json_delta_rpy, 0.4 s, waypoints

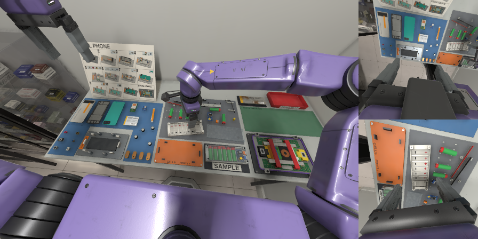R 416 7 939, 0 0 -100, 93 37 0, 90. L 406 348 1198, 0 0 -100, 0 -100 0, 94. Base. Head 7 58. Camera 119 9 1383, 53 7 -85, 12 -99 0

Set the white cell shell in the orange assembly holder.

{"right": {"position": {"x": 2.7, "y": 22.9, "z": -69.7}, "rotation": {"roll": 0.3, "pitch": -0.2, "yaw": -10.2}}, "left": {"position": {"x": 0.2, "y": -1.2, "z": -0.1}}, "base": {"forward": -0.2, "left": 0.0, "turn_left": 0.0}}
